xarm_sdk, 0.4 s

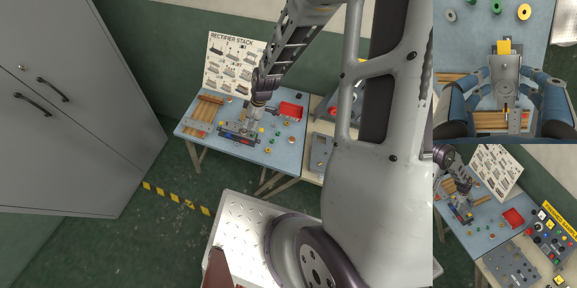R 636 188 927, 0 0 -100, -100 5 0, 50, tips 18 -33 146, 18 33 146, -18 33 146, -18 -33 146. Camera 187 210 1502, 46 15 -88, 31 -95 0
arm.set_servo_cartesian([636.3, 187.9, 926.7, -179.9, -0.2, -92.9])
arm.set_gripper_position(338)
arm.move_thumb(18.4, -33.2, 146.1)
arm.move_index(18.4, 32.9, 146.1)
arm.move_middle(-18.4, 33.0, 145.9)
arm.move_ring(-18.4, -33.2, 146.0)

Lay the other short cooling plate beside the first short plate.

arm.set_servo_cartesian([636.3, 187.9, 916.5, -179.9, -0.2, -92.9])
arm.set_gripper_position(240)
arm.move_thumb(18.4, -15.4, 141.6)
arm.move_index(18.4, 7.2, 138.6)
arm.move_middle(-18.4, 7.3, 138.4)
arm.move_ring(-18.4, -7.3, 138.5)
